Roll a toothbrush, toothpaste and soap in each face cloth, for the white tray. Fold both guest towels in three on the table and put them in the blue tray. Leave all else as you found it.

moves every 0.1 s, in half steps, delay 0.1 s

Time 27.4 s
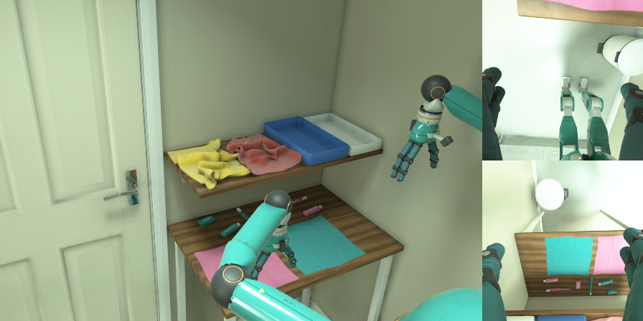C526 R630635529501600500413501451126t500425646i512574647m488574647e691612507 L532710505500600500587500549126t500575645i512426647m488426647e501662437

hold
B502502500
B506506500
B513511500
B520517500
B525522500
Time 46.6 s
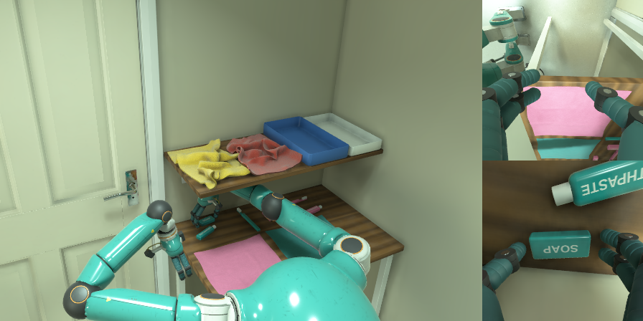C526 R476753631491599510423499436081t500450646i512549647m488549647e538701577 L463727526522597513454498589049t500534645i512468647m488468647e409698462

hold
R502502501t500506500i500496500m500496500
Rt500513500i500488500m500488500
Ri500488500m500488500
R502502501t500508500i500488500m500488500
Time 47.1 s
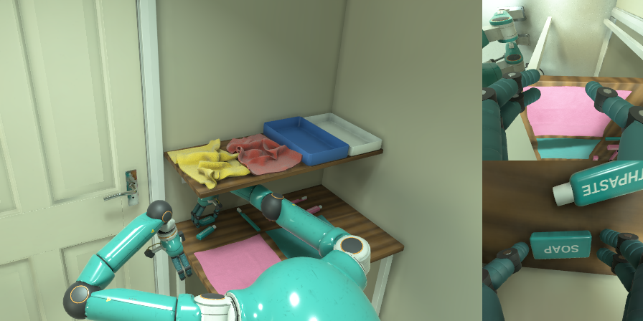C526 R476753631492599510423500436072t500456646i512546646m488545647e537701576 L463727526522597513454498589049t500534645i512468647m488468647e409698461

Rt500499500i500495500m500499500
Rt500501500i500499500m500499500
Rt500506499i500498500m500497500
Rt500510498i500495499m500494499
Rt500510498i500494499m500493499
Ri500492500m500492499
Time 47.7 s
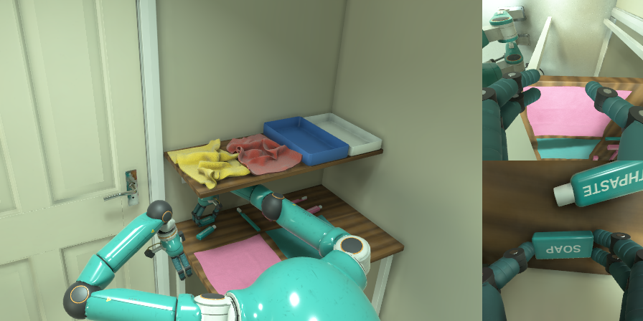C526 R476753631492599510423500436061t500462645i512540646m488539647e538701577 L463727526522597513454498589049t500534645i512468647m488468647e409698461

R500500500i500492500m500491499
R500494500503500502500
R501490498506500506500t500509499
R504488498508500507500
R503488495509500508500
R505484491513500510500
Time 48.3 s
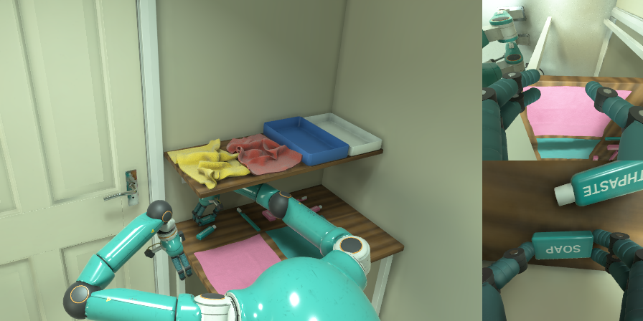C526 R477751631489598514423500437060t500461645i512539647m488539647e546703583 L463727526522597513454498589049t500534645i512468647m488468647e409698461

R511482490517500515500e573504541
R514482488519500516500e576504536
R515482486519500516500
R513482487518500517500
R518484485517502515500
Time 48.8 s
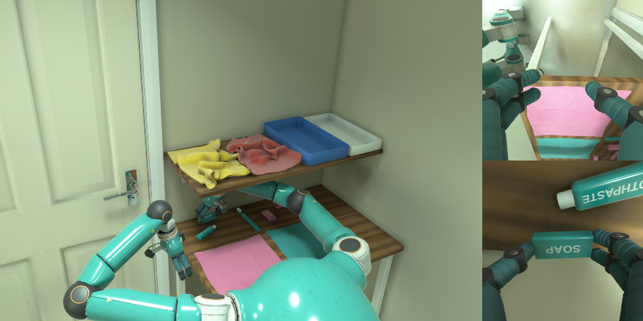C526 R479747629478594528422501437060t500461645i512539647m488539647e564705592 L463727526522597513454498589049t500534645i512468647m488468647e409699462

R538488476513504510500
R560492466506504506500
R573496464504506505500
R574498462504506505500
R576498466502506501500
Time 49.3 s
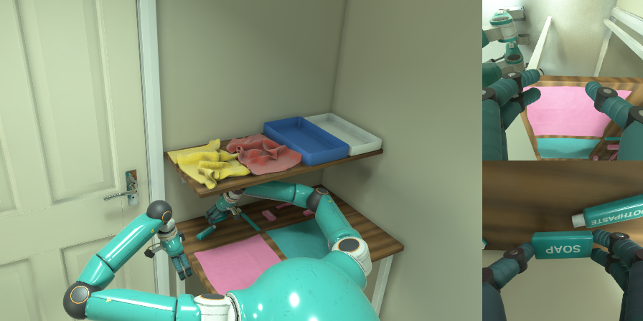C526 R489744622470587540421500439060t500461645i512539647m488539647e582706597 L463727526522597513454498589049t500534645i512468647m488468647e409699462

R581500469497508498500
R582502472497508498500
R583502475497506498500e571486494
R581500474497506498500e573482490
R582500472497508498500e574482486
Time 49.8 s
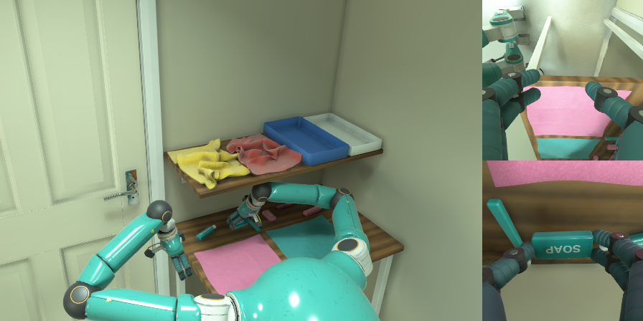C526 R513743613472586542416500445060t500461645i512539647m488539647e602705596 L463727526522597513454498589049t500534645i512468647m488468647e409699462

R582500472497508498500
R583502475498506496500
R583502475498506496500
R582500472497508498500
R582500472497508498500
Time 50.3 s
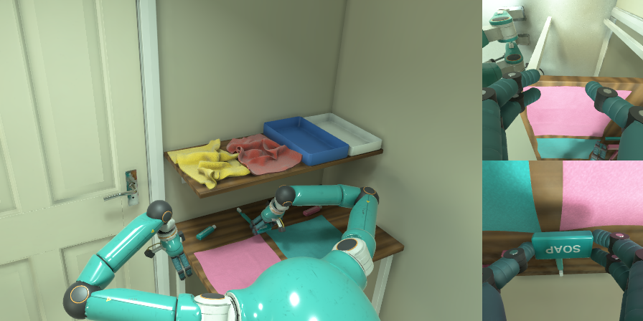C526 R535744606476587542413500451060t500461645i512539647m488539647e622700591 L463727526522597513454498589049t500534645i512468647m488468647e409698461

R581502474495506497500
R578504474489504496500
R575508472482502491500
R573510471478500489500
R572510473477500488500
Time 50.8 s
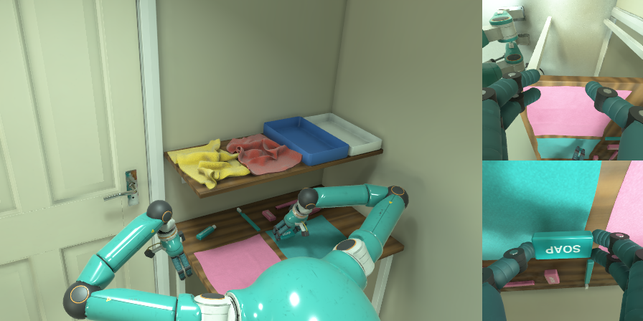C526 R557745598482591536411500455060t500461645i512539647m488539647e642690578 L463727526522597513454498589049t500534645i512468647m488468647e409698461

R572510473477500488500
R569512474479500488500
R546512481483500490500
R522514490486500492500
R509518496490500494500
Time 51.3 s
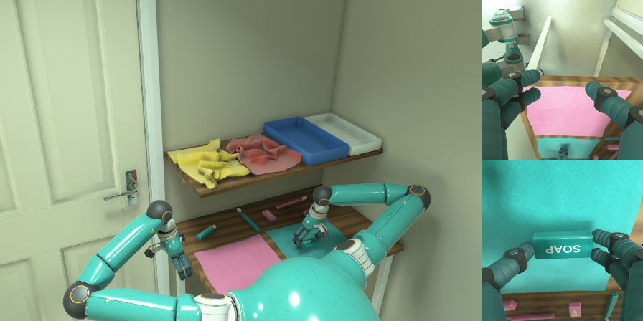C526 R574748590490598519411500455060t500461645i512539647m488539647e652681564 L463727526522597513454498589049t500534645i512468647m488468647e409698461

R507516497491500495500
R504508498
R501502498498500499500
R500500500
hold
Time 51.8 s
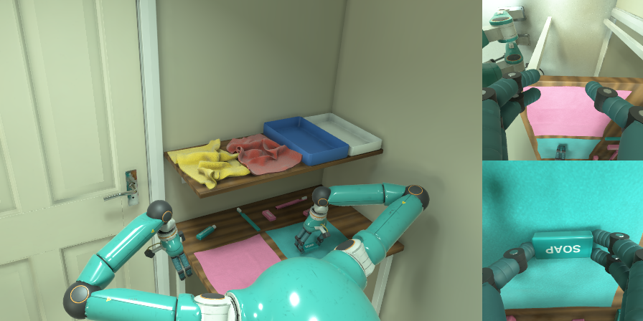C526 R576751589495599512411500455060t500461645i512539647m488539647e651682566 L463727526522597513454498589049t500534645i512468647m488468647e409698461

hold
R500504500
R500508500
R500508500
hold
hold
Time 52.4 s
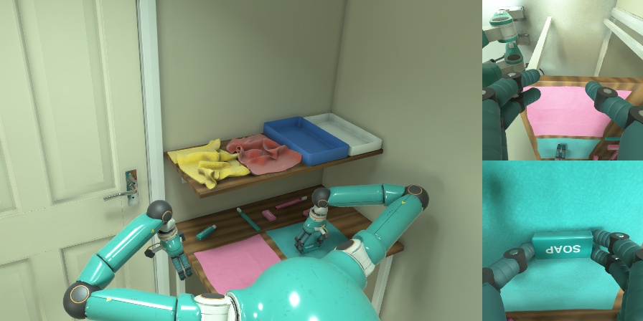C526 R576752589495599512411500455060t500461645i512539647m488539647e651683566 L463727526522597513454498589049t500534645i512468647m488468647e409698461

hold
Rt500505500i500497500m500496500
Rt500499500i500499500m500499500
Rt500499500i500502500m500502500
Rt500498500i500503500m500503500
Rt500497500i500504500m500504500
hold
Ri500501500
hold
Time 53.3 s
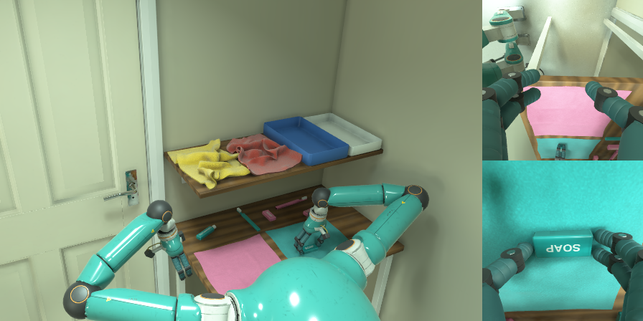C526 R576752589495599512411500455069t500457645i512543647m488543647e651683566 L463727526522597513454498589049t500534645i512468647m488468647e409698461

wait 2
R500484500
R497468501502500501500
R485466505509506505500
R474472508516514508500
R466474510520516510500
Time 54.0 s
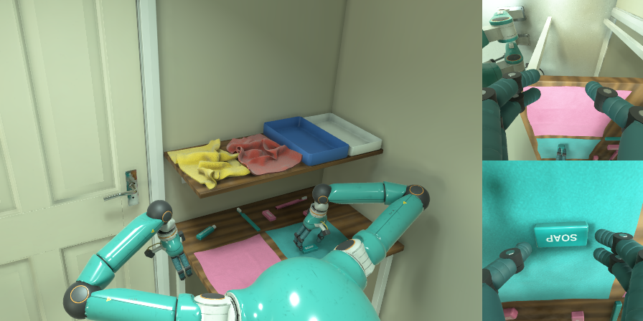C526 R575747590493599515410500456069t500456645i512543647m488543647e651682565 L463727526522597513454498589049t500534645i512468647m488468647e409698461

R467478508520514510500
R480486507515510506500
hold
hold
hold
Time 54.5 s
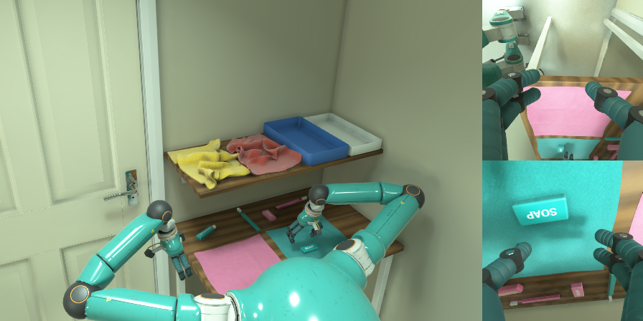C526 R568742592489595529406500466069t500456645i512543647m488543647e649684569 L463727526522597513454498589049t500534645i512468647m488468647e409698461

hold
R477500503495510509500t500504500i500496500m500496500
R454500507491522518500t500512500i500488500m500488500
R444500508491526523500t500512500i500488500m500488500
R444500508491526523500t500501500i500499500m500499500
R445500507491526523500t500505499i500496499m500496499e472516528
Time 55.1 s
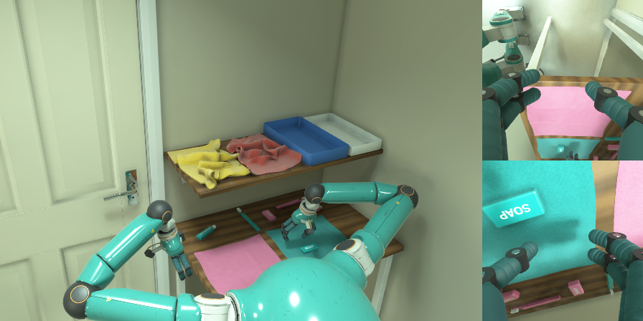C526 R562742593484595527403491476055t500464646i512536647m488536647e645687574 L463727526522597513454498589049t500534645i512468647m488468647e409698461

R445500507491526523500t500501500i500499500m500499500
R445498507491526523500t500506499i500495499m500495499
R447500508491526523500t500507499i500494499m500494499
R445500509493526524500t500500501i500499500m500499500
R444500508492526521500t500502500i500498500m500498500
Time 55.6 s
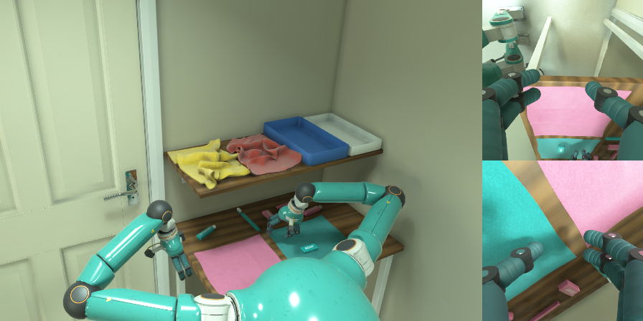C526 R545742595469592525406467505041t500471645i512530646m488530646e638693581 L463727526522597513454498589049t500534645i512468647m488468647e409699462

R434500509489524514500t500498501i500500501m500500501
R425502513486522508500
R419504515485520505500
R419504515484520504500
R422504514484522504500
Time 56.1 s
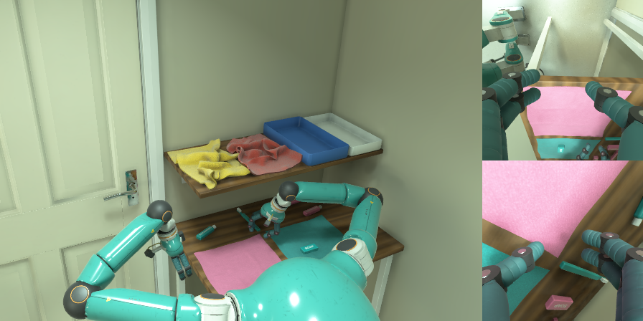C526 R527743599464590523414458529041t500470646i512529647m488529647e621701591 L463727526522597513454498589049t500534645i512468647m488468647e409699462

R421502516485522505500
R419502515485520505500e424508515
R419504515484520507500e424508510
R419502515484520507500
R426502514485520505500
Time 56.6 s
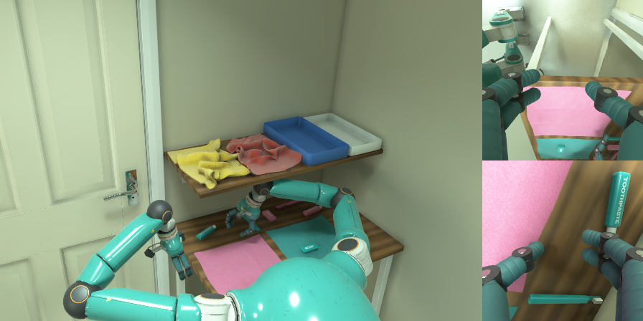C526 R505744603463592515424461551041t500470646i512529647m488529647e599705597 L463727526522597513454498589049t500534645i512468647m488468647e409699462

R454500507
R485502502499504502500
hold
hold
R470504508499500502500
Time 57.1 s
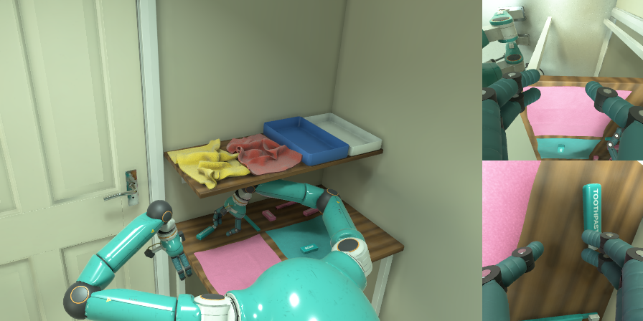C526 R495744605463592513430463561041t500470646i512529647m488529647e589707597 L463727526522597513454498589049t500534645i512468647m488468647e409699462

R440506518496500502500
R427508521496500502500
R434508521497500501500
R457512514493498491500
R479514508491496480500
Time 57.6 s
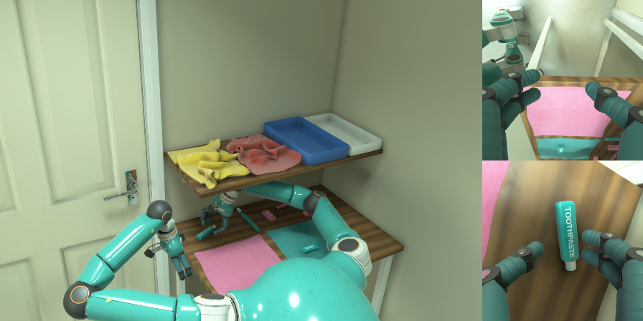C526 R481746609462592510430464562041t500470646i512529647m488529647e576709595 L462727526522597513454498589049t500534645i512468647m488468647e409699462

R490514506491496476500
R491512504491496476500
R493512503494498478500
R497512501500498481500
R500510500502498485500
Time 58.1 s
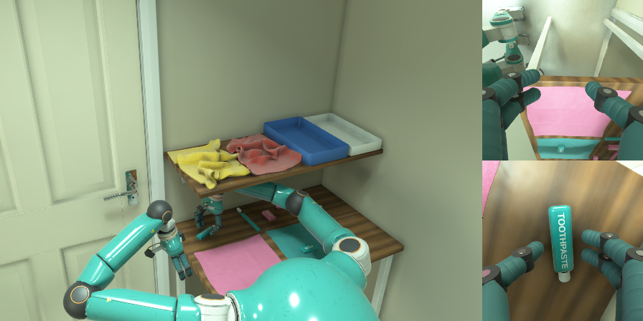C526 R478750610481598501423484562041t500470646i512529647m488529647e560706591 L463727526522597513454498589049t500534645i512468647m488468647e409699462

R500510500504500486500
R497510501504500486500
R498510499504500486500
R498506499501500491500
R500502500
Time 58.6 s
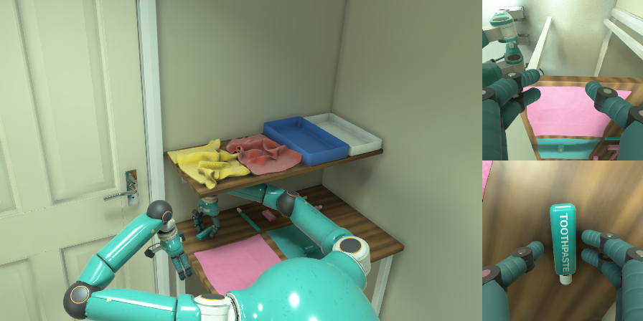C526 R478752610494600503421494561041t500470646i512529647m488529647e552704587 L463727526522597513454498589049t500534645i512468647m488468647e409699462

hold
hold
R497500501t500505500i500496500m500496500
R496500502t500512500i500488500m500488500
Rt500512500i500488500m500488500
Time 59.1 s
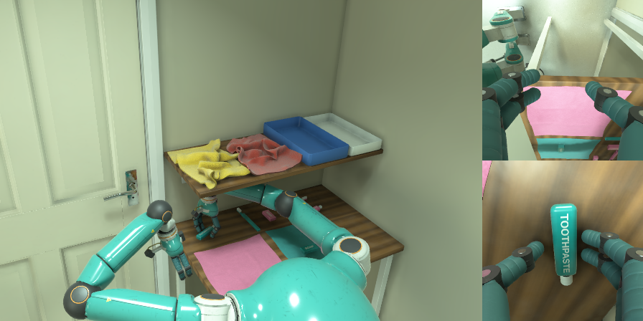C526 R478753610496600503421495561040t500471646i512528647m488528647e550704586 L463727526522597513454498589049t500534645i512468647m488468647e409699462

Rt500503500i500498500m500498500
Rt500504499i500497499m500497499
Rt500508497i500495498m500495498
Rt500509497i500493498m500493498
Rt500508497
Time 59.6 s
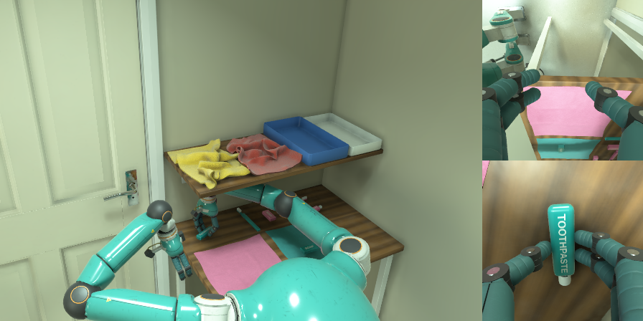C526 R477753611496600503421495561022t500480646i512520647m488520647e550704586 L463727526522597513454498589049t500534645i512468647m488468647e409699462

Rt500508497i500492498m500492498
Rm500493498
R500498500502500501500i500493498
R502488497508500507500
R509478493512500514500
R517478491515504521500e571498533
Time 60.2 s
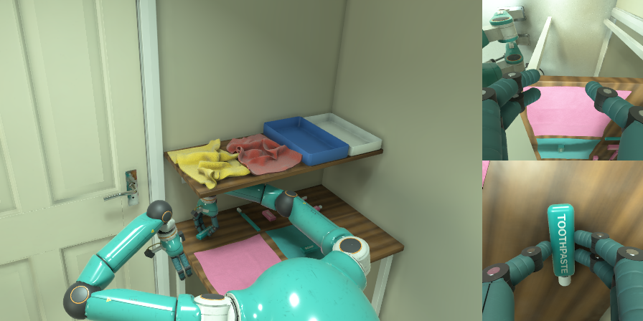C526 R477752610494600505421492561021t500481645i512519647m488519647e552704587 L462727526522597513454498589049t500534645i512468647m488468647e409699462

R523484488517506522500e577496532
R526486488519506523500e577502527
R529486487519506523500
R527484486518508525500
R532488486517508522500
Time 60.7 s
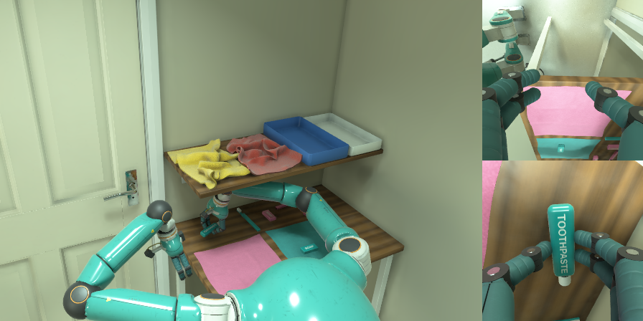C526 R483747608474594523428465560021t500481645i512519647m488519647e571704594 L463727526522597513454498589049t500534645i512468647m488468647e409699461

R555492491511508513500
R578496495504510505500
R590496498501512503500
R591498496500512500500
R591498496500512500500e580484494
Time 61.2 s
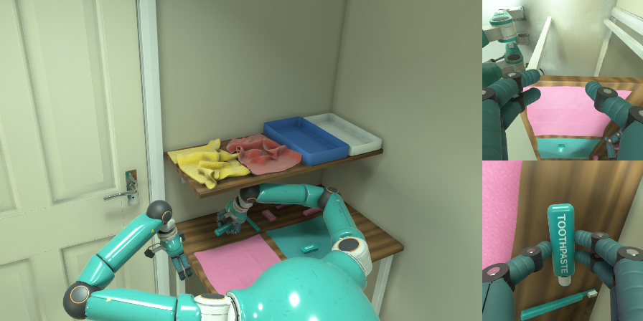C526 R499744606466588534439452563021t500481645i512519647m488519647e591705597 L463727526522597513454498589049t500534645i512468647m488468647e409699461

R593500497500512500500
R593498497500512500500
R591498496500514500500
R590498498500514500500
R590498498500512500500
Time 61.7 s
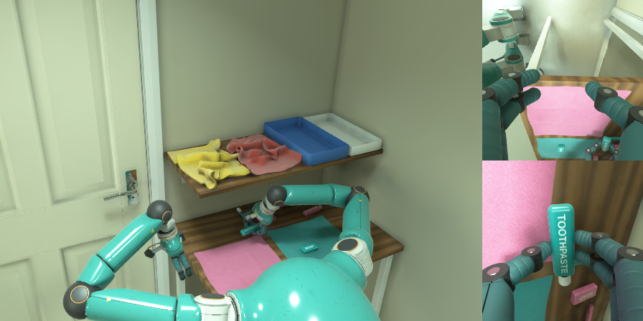C526 R524744604470587539447451569021t500481645i512519647m488519647e615701593 L463727526522597513454498589049t500534645i512468647m488468647e409699461

R591498496500512500500
R591498496500512500500
R588500497497508498500
R585502497491506495500
R584504496488506493500
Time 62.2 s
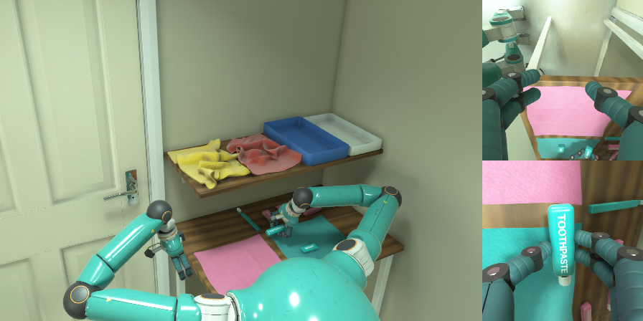C526 R546743603473587542454450574021t500481645i512519647m488519647e638693581 L463727526522597513454498589049t500534645i512468647m488468647e409699461

R584504496488504493500
R585504497488504493500
R585504497488504493500
R585504497488504493500e536464428
R585504497488506493500
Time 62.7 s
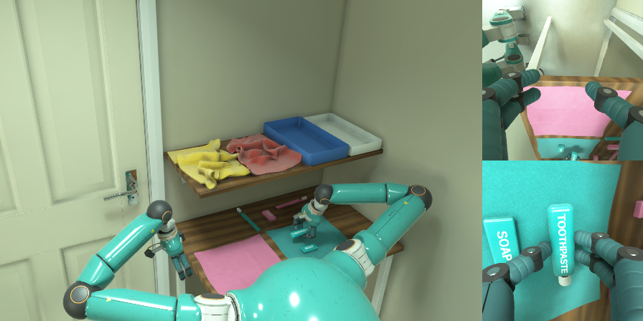C526 R572745602481593533455462581021t500481645i512519647m488519647e653680561 L463727526522597513454498589049t500534645i512468647m488468647e409699461

R584504496490506494500
R579506496488504493500
R551508496486502492500
R522512494483500490500
R508516495481500489500
